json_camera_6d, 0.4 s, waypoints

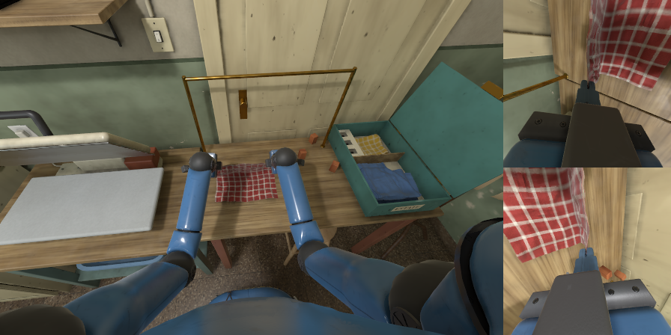R 96 -15 894, -8 7 99, -12 -99 6, 2. L -164 -2 873, 0 6 100, -1 100 -6, 2. Base. Head -6 53. Camera 829, 0 -61 -79
{"right": {"position": [0.096, -0.015, 0.894], "rotation": [-0.989, 0.119, -0.090, -0.125, -0.990, 0.062], "gripper": 0.002}, "left": {"position": [-0.164, -0.002, 0.873], "rotation": [1.000, 0.011, -0.005, -0.012, 0.998, -0.062], "gripper": 0.002}, "base": [0.000, 0.000, 0.000], "head": [-0.099, 0.918]}

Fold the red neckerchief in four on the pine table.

{"right": {"position": [0.092, -0.046, 0.913], "rotation": [-0.989, 0.120, -0.091, -0.133, -0.979, 0.153], "gripper": 0.000}, "left": {"position": [-0.169, -0.035, 0.892], "rotation": [1.000, 0.012, -0.008, -0.013, 0.988, -0.153], "gripper": 0.000}, "base": [0.000, 0.000, 0.000], "head": [-0.098, 0.918]}
